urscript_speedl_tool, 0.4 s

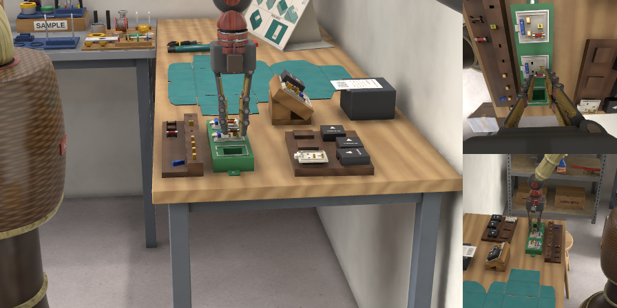R 0 535 1557, 0 100 0, 100 0 9, 24. Base. Camera 603, 0 36 93, 100 1 0

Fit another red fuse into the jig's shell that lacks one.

speedl(in_tool([0.001, -0.002, 0.031, 0.00, 0.00, 0.00]), a=5)
rq_move(255)
set_base([0.000, 0.000, 0.000])
